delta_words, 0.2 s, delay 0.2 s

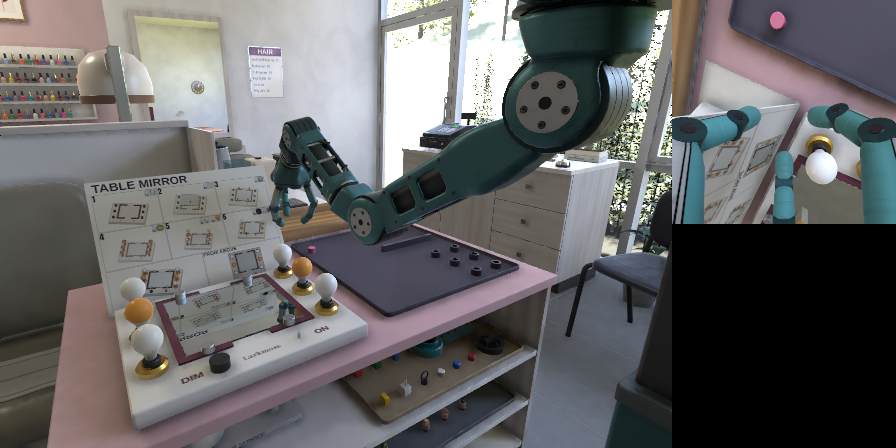R -122 279 940, -8 98 18, 39 19 -90, 50, tips 0 -33 152, 29 17 152, -29 17 152. Base. Camera 427, -1 30 95, 100 2 0

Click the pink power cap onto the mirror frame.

R right 39 down 16 away 88 tipaway 3 cw 8 tipleft 1t500500500i500500500m500500500 B500500500
